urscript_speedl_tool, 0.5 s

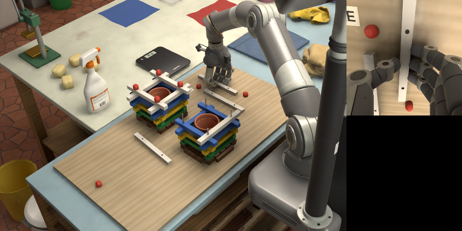R 83 1206 1642, 0 100 0, 70 0 72, 12, tips 0 -18 175, 30 18 177, 0 18 178, -30 17 177. Base. Camera 1244, -6 64 77, 100 9 0

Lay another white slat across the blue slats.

speedl(in_tool([-0.001, -0.001, -0.028, 0.00, 0.00, -0.02]), a=5)
rq_move(255)
set_thumb([0.000, 0.000, 0.000])
set_index([0.000, 0.000, 0.000])
set_middle([0.000, -0.001, -0.002])
set_ring([0.000, 0.000, 0.000])
set_base([0.000, 0.000, 0.000])
